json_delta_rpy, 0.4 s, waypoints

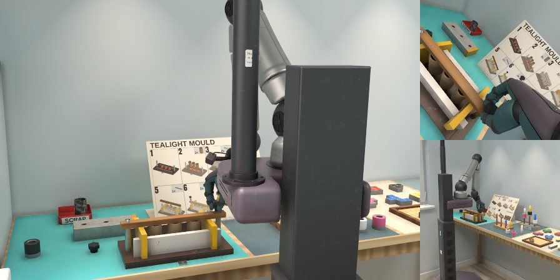R 328 148 125, -2 -1 -100, 88 48 -2, 16, tips 17 31 124, 24 58 126, 6 66 127, -11 43 56, -22 42 51. Base. Camera -937 355 565, 97 -14 -19, -14 -99 1

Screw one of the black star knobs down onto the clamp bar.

{"arm": {"position": {"x": 5.3, "y": -3.4, "z": 10.4}, "rotation": {"roll": 0.1, "pitch": -1.2, "yaw": -0.5}, "grip": 0.24, "thumb": {"thumb_x": -0.2, "thumb_y": -4.6, "thumb_z": 0.1}, "index": {"index_x": -0.3, "index_y": 4.2, "index_z": -0.1}, "middle": {"middle_x": -0.2, "middle_y": 4.9, "middle_z": -0.5}, "ring": {"ring_x": 0.2, "ring_y": -0.3, "ring_z": -0.1}, "little": {"little_x": 0.4, "little_y": 0.0, "little_z": 0.0}}, "base": {"forward": 0.0, "left": -0.2, "turn_left": 0.0}}
